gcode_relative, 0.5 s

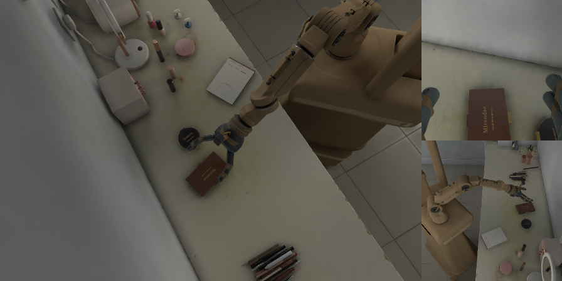R 364 505 157, 49 70 -53, 85 -52 10, 100, tips 0 -58 122, 10 57 123, -10 57 123. Camera 242 667 982, 15 -26 -95, -96 -27 -8

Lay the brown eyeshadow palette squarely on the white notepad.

G91 G1 X0.1 Y0.2 Z-46.8
